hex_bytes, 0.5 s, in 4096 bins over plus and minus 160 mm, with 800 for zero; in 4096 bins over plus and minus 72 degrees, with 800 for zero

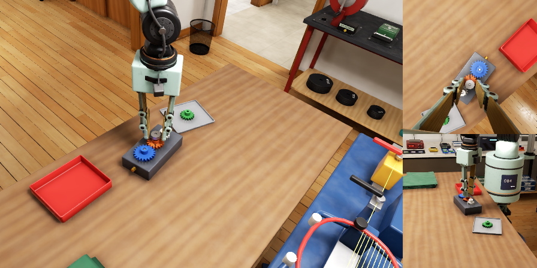R -53 630 662, 0 100 0, -100 0 2, 38. Camera 736, 9 68 72, 99 -13 0

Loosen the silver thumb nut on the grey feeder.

8057FE7FE7F8808CE3C8B
